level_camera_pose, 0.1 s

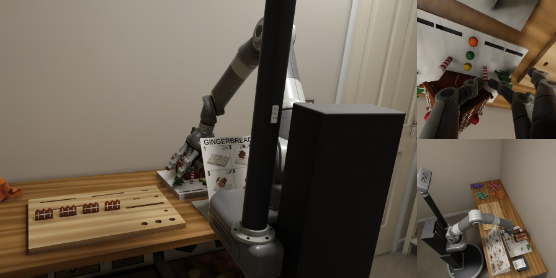R -26 498 1368, -22 96 14, -72 -6 -69, 7, tips 0 -18 176, 30 95 176, 0 13 177, -30 102 174. Base. Camera 594, 2 26 96, 100 -7 0
R494625592478596514428494431007t500500500i500500500m500500500r500500500 B500500500

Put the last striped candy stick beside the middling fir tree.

R494626592478596515428494431000t500507498m500490496r500506495
